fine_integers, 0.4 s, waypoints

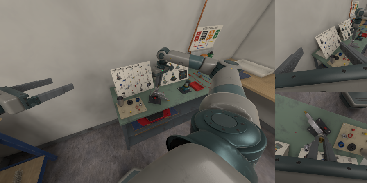R 506 -552 196, -1 0 -100, 11 99 0, 15. L 582 36 435, 50 -82 -28, -84 -53 6, 128. Camera 121 -52 687, 58 -44 -68, -60 -80 0
50565,-55222,19595,-1691,-31278,-4,1522,58240,3578,43508,18731,-9824,13582,12800

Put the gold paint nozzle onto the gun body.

50649,-55165,19665,-1686,-31301,-16,0,58210,3625,43543,18716,-9815,13607,12800
